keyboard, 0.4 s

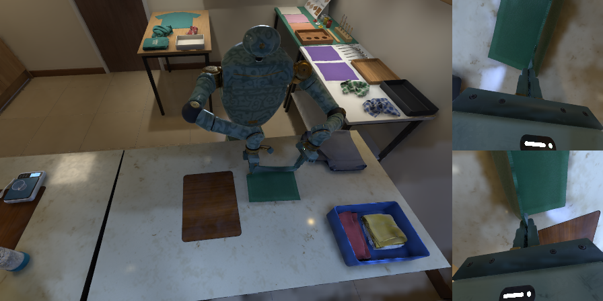R 124 884 565, 2 98 -21, 9 -21 -97, 3. L 365 880 584, -31 92 -24, -15 20 97, 2. Base. Camera 981, 0 79 61, 100 1 0

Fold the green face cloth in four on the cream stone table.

L> x2 B 35 -1 -0.4
